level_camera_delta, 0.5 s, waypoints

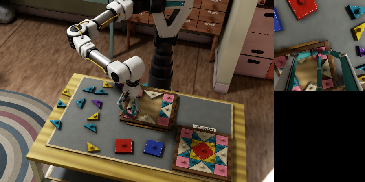R 23 1135 1031, -1 100 2, -56 -2 83, 14, tips 0 -13 199, 11 8 199, -13 7 199. Base. Camera 1992, 3 69 72, 100 -5 0

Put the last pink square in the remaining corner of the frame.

R497487499500500500506t500497500i502501500m497502500 B500501501
